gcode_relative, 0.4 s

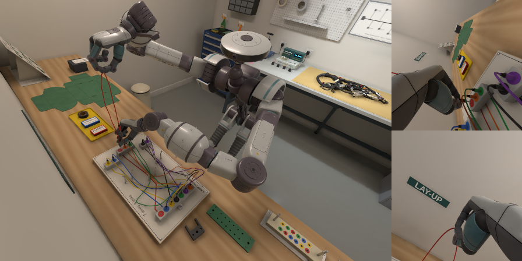R 766 -207 470, 42 -1 -91, 91 0 42, 0, tips 24 51 134, 28 65 136, 9 56 78. L 762 -212 105, 60 -14 -79, 1 99 -17, 0, tips 21 -48 153, 25 -69 155, 9 -55 79. Base. Camera 1007 428 777, -59 -45 -67, -67 73 11

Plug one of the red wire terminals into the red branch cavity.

T2 G91 G1 X0.0 Y2.8 Z-5.8
